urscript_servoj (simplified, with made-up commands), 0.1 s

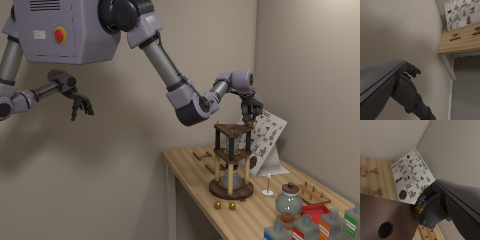R joints 9 27 95 22 -67 9, 532 -444 302, -1 -1 -100, 99 -12 -1, 17, tips 16 31 124, 22 61 125, 5 64 125, -12 41 57, -27 38 53. L joints -27 14 133 7 -68 10, 333 306 291, 0 -1 -100, -100 1 0, 96, tips 15 12 123, 26 -105 124, 5 -106 125, -16 -106 122, -40 -102 103. Torso joints 779. Base. Camera -827 -835 706, 85 45 -27, 47 -88 -1
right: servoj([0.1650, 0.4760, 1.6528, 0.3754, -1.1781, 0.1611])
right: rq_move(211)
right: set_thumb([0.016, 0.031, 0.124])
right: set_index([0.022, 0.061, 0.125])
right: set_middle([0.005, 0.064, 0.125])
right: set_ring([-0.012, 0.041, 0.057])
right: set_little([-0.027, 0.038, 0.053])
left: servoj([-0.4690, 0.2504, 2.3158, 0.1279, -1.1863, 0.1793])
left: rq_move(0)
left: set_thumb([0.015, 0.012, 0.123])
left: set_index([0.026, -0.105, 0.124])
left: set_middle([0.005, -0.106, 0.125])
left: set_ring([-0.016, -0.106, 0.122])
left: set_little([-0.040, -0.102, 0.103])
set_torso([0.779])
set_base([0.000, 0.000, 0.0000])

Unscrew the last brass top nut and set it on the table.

right: servoj([0.2173, 0.6070, 1.5605, 0.8517, -1.1844, -0.4094])
right: rq_move(251)
right: set_thumb([0.017, 0.050, 0.117])
right: set_index([0.021, 0.052, 0.122])
right: set_middle([0.005, 0.054, 0.121])
right: set_ring([-0.011, 0.041, 0.057])
right: set_little([-0.027, 0.039, 0.052])
left: servoj([-0.4676, 0.2475, 2.3159, 0.1251, -1.1880, 0.1770])
